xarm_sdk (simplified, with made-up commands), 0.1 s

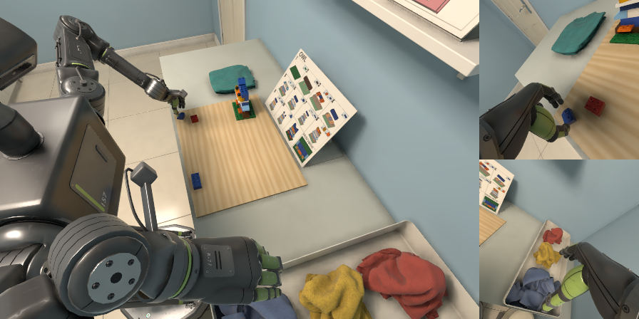R 369 -261 415, 0 0 -100, 100 0 0, 96, tips 15 -12 123, 21 106 124, 4 106 125, -13 107 122, -28 104 102. L 215 553 58, 0 0 -100, -32 -95 0, 41, tips 15 -19 124, 24 -75 125, 7 -75 125, -10 -41 66, -21 -39 60. Base. Camera 377 -349 820, 7 59 -80, 99 -16 -3
right.set_servo_cartesian([368.8, -260.8, 414.5, 180.0, -0.1, 90.0])
right.set_gripper_position(850)
right.move_thumb(14.9, -12.0, 123.1)
right.move_index(21.1, 105.6, 124.2)
right.move_middle(3.9, 106.3, 125.3)
right.move_ring(-12.5, 106.7, 121.6)
right.move_little(-28.2, 104.4, 102.2)
left.set_servo_cartesian([215.5, 552.7, 57.9, -179.9, 0.0, -18.9])
left.set_gripper_position(364)
left.move_thumb(14.6, -18.8, 124.2)
left.move_index(23.7, -75.1, 125.3)
left.move_middle(6.5, -74.8, 125.0)
left.move_ring(-9.7, -40.6, 65.7)
left.move_little(-21.5, -38.8, 59.6)
base.move(0.0, 0.0, 0.0)

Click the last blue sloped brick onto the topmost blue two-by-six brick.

right.set_servo_cartesian([368.9, -260.7, 414.5, 180.1, 0.0, 90.0])
left.set_servo_cartesian([215.8, 552.5, 57.0, -180.0, 0.0, -18.9])
left.move_thumb(14.6, -18.2, 124.2)
left.move_middle(6.5, -75.3, 125.0)
left.move_ring(-9.7, -40.1, 65.2)
left.move_little(-21.3, -38.8, 59.7)
base.move(0.0, -0.1, 0.0)
